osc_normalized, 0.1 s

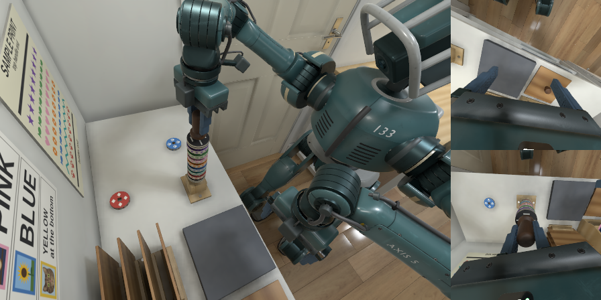R 480 -198 290, -1 0 -100, -6 100 0, 29. L 435 84 167, 0 0 -100, 0 100 0, 110. Base. Camera 680 88 637, -46 -44 -77, -79 60 13

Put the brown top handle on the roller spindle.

[0.000, 0.000, 0.000, 0.000, 0.000, -0.028, 0.64, 0.000, 0.000, 0.000, 0.000, 0.000, 0.000, -1.00, 0.000, 0.000, 0.000]
